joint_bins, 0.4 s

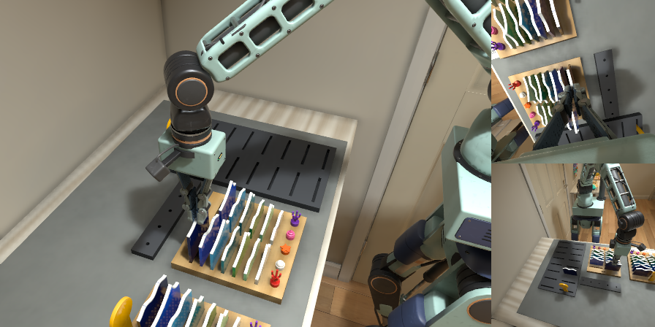R joints -20 45 11 82 -10 53 123, 544 261 132, 0 0 -100, 100 1 0, 5. Torso joints 429. Base. Camera 308 710 688, 23 -72 -65, -94 -34 4

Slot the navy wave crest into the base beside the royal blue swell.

127 131 127 130 128 123 128 0 128 128 128 128
